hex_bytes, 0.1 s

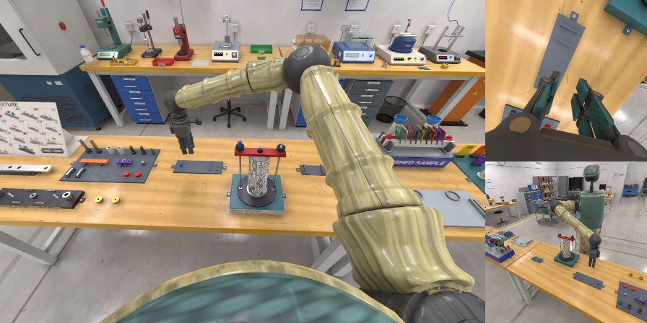R -253 600 665, 1 100 -1, 9 -2 -100, 32. Base. Head -15 46. Camera 782, 0 72 69, 100 0 0

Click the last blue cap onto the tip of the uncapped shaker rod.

7517888E07FD80B849B71800800800800800
